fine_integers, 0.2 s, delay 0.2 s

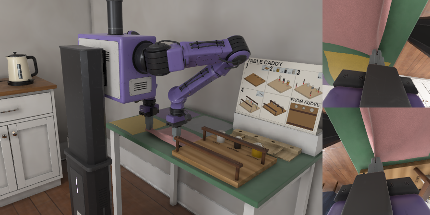R 273 -146 44, 0 0 -100, 100 -2 0, 2. L 275 55 44, 0 0 -100, -100 0 0, 2. Base. Camera -597 -981 567, 65 70 -29, 74 -68 1
27325,-14614,4398,-22457,-21966,22,207,27495,5471,4431,22158,-22248,19,208,0,0,0

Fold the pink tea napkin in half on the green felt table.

27079,-14635,3853,-22462,-21966,33,297,27191,5437,3858,22149,-22250,8,307,0,0,-5
